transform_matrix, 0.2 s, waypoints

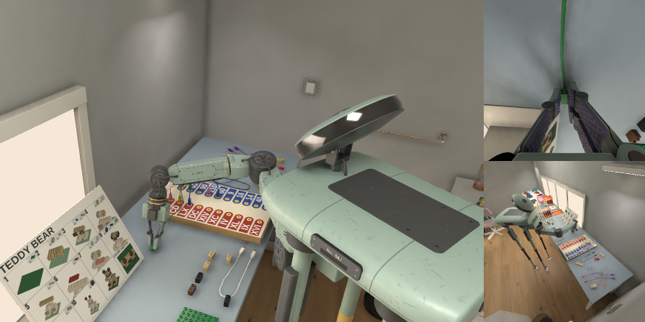R 701 212 807, -17 20 -97, -76 -65 0, 11. Base. Camera -331 706 1749, 67 -57 -47, -62 -79 7
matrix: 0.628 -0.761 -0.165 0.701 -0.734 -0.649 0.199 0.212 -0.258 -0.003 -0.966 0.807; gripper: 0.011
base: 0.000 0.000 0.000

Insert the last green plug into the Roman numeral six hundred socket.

matrix: 0.641 -0.758 -0.124 0.702 -0.741 -0.653 0.160 0.210 -0.202 -0.010 -0.979 0.832; gripper: 0.000
